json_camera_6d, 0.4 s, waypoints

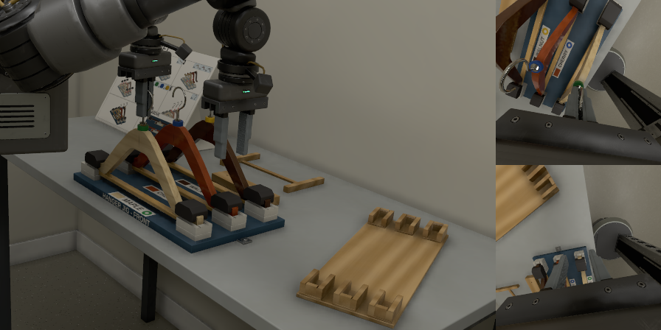R -28 -27 1115, -9 95 30, -73 15 -67, 40. L -215 -112 1329, -9 95 30, -54 21 -81, 3. Base. Camera 1359, 9 -95 -30
{"right": {"position": [-0.028, -0.027, 1.115], "rotation": [0.676, 0.281, -0.681, -0.732, 0.147, -0.666], "gripper": 0.040}, "left": {"position": [-0.215, -0.112, 1.329], "rotation": [0.836, 0.235, -0.496, -0.542, 0.210, -0.813], "gripper": 0.003}, "base": [0.000, 0.000, 0.000]}

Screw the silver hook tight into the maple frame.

{"right": {"position": [-0.029, -0.027, 1.115], "rotation": [0.676, 0.281, -0.681, -0.732, 0.147, -0.666], "gripper": 0.040}, "left": {"position": [-0.215, -0.112, 1.329], "rotation": [0.020, 0.309, -0.951, -0.996, -0.077, -0.045], "gripper": 0.000}, "base": [0.000, 0.000, 0.000]}
